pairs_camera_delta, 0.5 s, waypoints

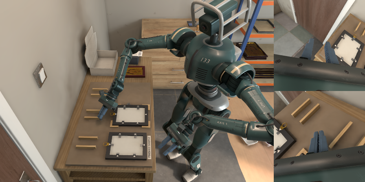R -222 153 1243, -50 86 -2, -76 -43 49, 2. L 121 268 939, -71 69 11, -47 -59 65, 30. Base. Camera 1870, -2 -74 -67

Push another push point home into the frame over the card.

R: position x=+93 y=-28 z=+42 rotation rx=-0.8 ry=-25.3 rz=-23.2 grip=-2 | L: position x=+0 y=+0 z=+0 | base forward=+0 left=+0 turn_left=+0.0
